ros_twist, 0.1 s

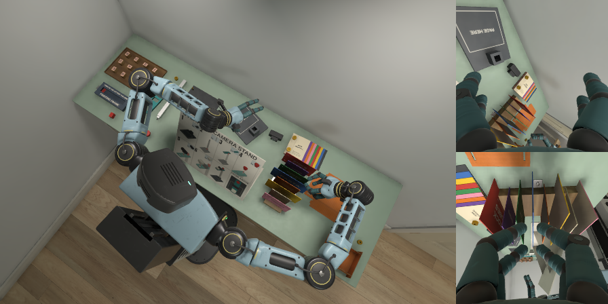R 453 -349 930, -10 57 -82, -99 -11 4, 12, tips 19 -14 131, 19 14 131, -19 14 131, -19 -14 131. L 491 29 1028, 69 -23 -68, 63 -26 73, 112, tips 19 76 125, 19 -76 125, -19 -75 125, -19 76 125. Base. Camera 96 -219 2009, 22 20 -95, 64 -77 -2

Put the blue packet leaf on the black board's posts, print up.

right_twist: {linear: {x: 0.000, y: 0.000, z: 0.000}, angular: {x: 0.00, y: 0.00, z: 0.00}}
right_gripper: {position: 0.012}
right_thumb: {thumb_x: 0.000, thumb_y: 0.000, thumb_z: 0.000}
right_index: {index_x: 0.000, index_y: 0.000, index_z: 0.000}
right_middle: {middle_x: 0.000, middle_y: 0.000, middle_z: 0.000}
right_ring: {ring_x: 0.000, ring_y: 0.000, ring_z: 0.000}
left_twist: {linear: {x: 0.001, y: 0.010, z: -0.013}, angular: {x: -0.02, y: 0.06, z: 0.04}}
left_gripper: {position: 0.112}
left_thumb: {thumb_x: 0.000, thumb_y: 0.000, thumb_z: 0.000}
left_index: {index_x: 0.000, index_y: 0.000, index_z: 0.000}
left_middle: {middle_x: 0.000, middle_y: 0.000, middle_z: 0.000}
left_ring: {ring_x: 0.000, ring_y: 0.000, ring_z: 0.000}
cmd_vel: {linear: {x: 0.000, y: 0.000}, angular: {z: 0.00}}
